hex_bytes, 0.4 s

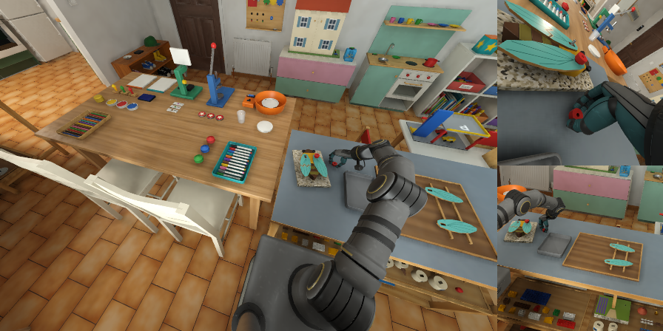R 428 657 503, -1 100 0, -62 0 79, 19, tips 13 22 105, 18 53 106, 3 54 105. Base. Camera 671, 0 80 60, 100 0 0

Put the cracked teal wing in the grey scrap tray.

8008008008008008009807FF7BF80180186D8007FF8587FF800800800
